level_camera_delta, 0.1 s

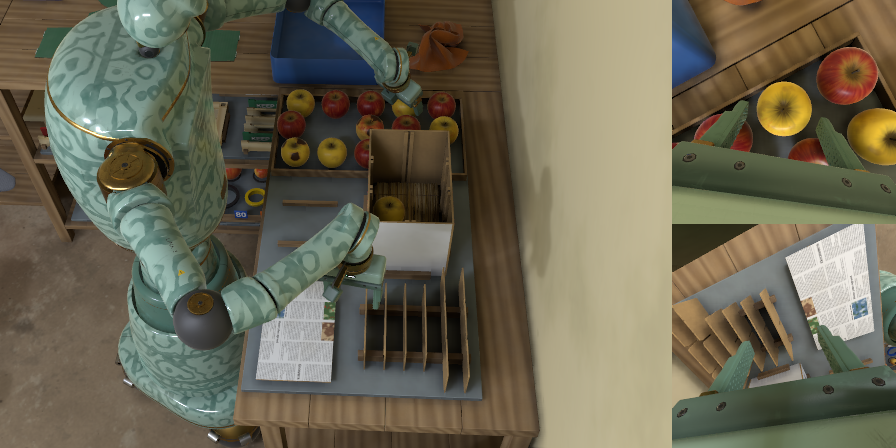R 7 1251 803, -1 100 1, -98 -1 22, 78. L 144 1375 1468, 20 89 40, 73 13 -67, 84. Base. Camera 1454, -2 79 62, 100 2 0

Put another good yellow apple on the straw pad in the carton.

R500500500 L504521508500500500500
